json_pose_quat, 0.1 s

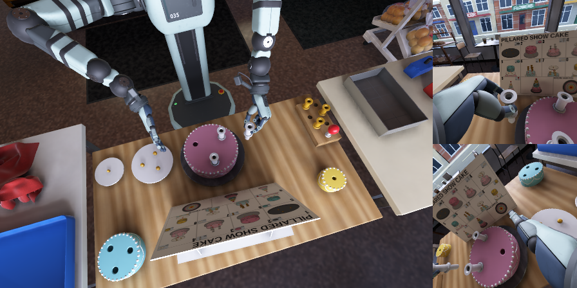R 549 -156 207, 36 88 -31, 66 -47 -58, 23, tips 46 87 63, 22 120 81, 4 126 89, -15 122 82. L 621 98 189, 29 -60 -75, -90 -44 1, 8, tips 13 -26 104, 13 -55 105, 6 -38 53, -8 -36 47. Base. Camera 910 -72 799, -40 7 -91, 28 96 -5
{"right": {"position": [0.549, -0.156, 0.207], "rotation": [0.468, -0.783, -0.210, -0.353], "gripper": 0.023, "thumb": [0.046, 0.087, 0.063], "index": [0.022, 0.120, 0.081], "middle": [0.004, 0.126, 0.089], "ring": [-0.015, 0.122, 0.082]}, "left": {"position": [0.621, 0.098, 0.189], "rotation": [0.189, 0.795, -0.492, 0.300], "gripper": 0.008, "thumb": [0.013, -0.026, 0.104], "index": [0.013, -0.055, 0.105], "middle": [0.006, -0.038, 0.053], "ring": [-0.008, -0.036, 0.047]}, "base": [0.000, 0.000, 0.000]}

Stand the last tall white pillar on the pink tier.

{"right": {"middle": [0.004, 0.128, 0.086], "ring": [-0.015, 0.121, 0.083]}, "left": {"position": [0.627, 0.041, 0.196], "rotation": [0.205, 0.770, -0.529, 0.292], "gripper": 0.000, "thumb": [0.014, -0.034, 0.102], "index": [0.014, -0.048, 0.103], "middle": [0.006, -0.037, 0.054], "ring": [-0.008, -0.035, 0.047]}}
